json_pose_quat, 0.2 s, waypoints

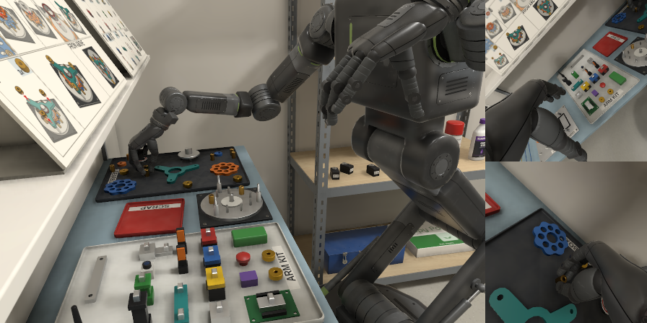R 544 -411 758, 0 1 -100, 100 -9 0, 7, tips 16 34 125, 24 56 126, 6 57 126, -10 40 66, -21 39 59. L 302 262 1053, -1 0 -100, -91 41 1, 96, tips 15 12 123, 21 -106 124, 4 -106 125, -13 -107 122, -28 -104 102. Base. Camera 648 648 1185, -34 -86 -38, -92 38 -4
{"right": {"position": [0.544, -0.411, 0.758], "rotation": [0.002, -0.739, -0.674, -0.003], "gripper": 0.007, "thumb": [0.016, 0.034, 0.125], "index": [0.024, 0.056, 0.126], "middle": [0.006, 0.057, 0.126], "ring": [-0.010, 0.040, 0.066], "little": [-0.021, 0.039, 0.059]}, "left": {"position": [0.302, 0.262, 1.053], "rotation": [0.002, 0.544, -0.839, -0.003], "gripper": 0.096, "thumb": [0.015, 0.012, 0.123], "index": [0.021, -0.106, 0.124], "middle": [0.004, -0.106, 0.125], "ring": [-0.013, -0.107, 0.122], "little": [-0.028, -0.104, 0.102]}, "base": [0.000, 0.000, 0.000]}

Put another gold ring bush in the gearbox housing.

{"right": {"gripper": 0.000, "thumb": [0.015, 0.038, 0.124], "index": [0.024, 0.054, 0.125], "middle": [0.006, 0.055, 0.125], "little": [-0.021, 0.039, 0.060]}}
